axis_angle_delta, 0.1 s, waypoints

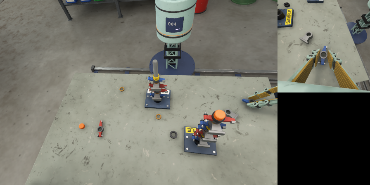R 700 427 47, -14 -48 -87, -96 27 0, 34. Camera 1156 -19 837, -51 -19 -84, -14 98 -14

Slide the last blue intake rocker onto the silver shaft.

position: 0.1 -0.4 4.3; rotation: -0.13 -0.14 0.98 0.5; gripper: 2.5
